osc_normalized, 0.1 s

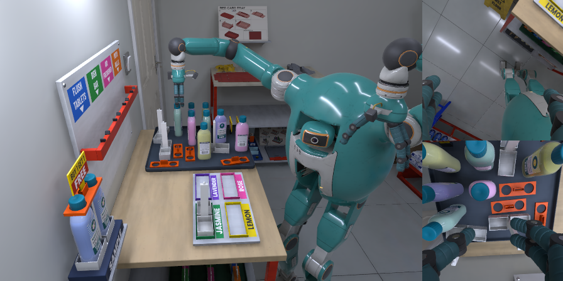R 373 -534 229, 1 2 -100, 53 85 2, 44, tips 0 -31 146, 12 30 146, -12 30 146. L 270 255 316, 0 0 -100, 0 -100 0, 126, tips 0 75 145, 12 -74 147, -12 -74 147. Base. Camera 956 521 676, -51 -72 -47, -81 58 0

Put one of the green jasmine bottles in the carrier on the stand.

[-0.067, -0.156, -0.007, -0.007, 0.007, 0.000, 0.30, 0.000, 0.000, 0.000, 0.000, 0.000, 0.000, 0.000, 0.000, 0.000, 0.000, 0.000, 0.000, 0.000, 0.000, 0.000, -1.00, 0.000, 0.000, 0.000, 0.000, 0.000, 0.000, 0.000, 0.000, 0.000, 0.000, 0.000, 0.000]
